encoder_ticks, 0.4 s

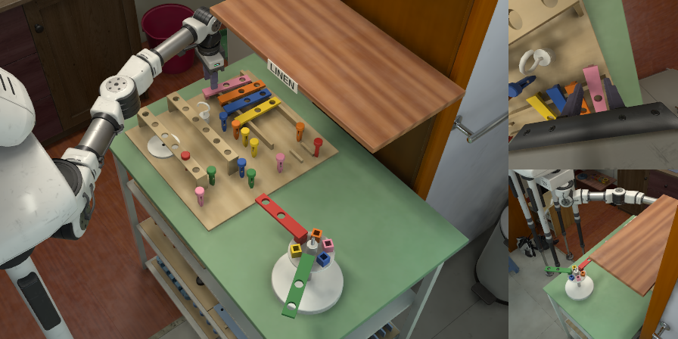R joints -45 90 87 33 92 92 24, 860 344 80, 0 -1 -100, 18 98 -1, 38. Torso joints 631. Camera 84 -879 1411, 39 50 -77, 80 -61 1
1531,3074,3041,2419,3091,3094,2316,38,631

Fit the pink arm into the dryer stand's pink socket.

1532,3072,3044,2421,3095,3086,2313,38,631
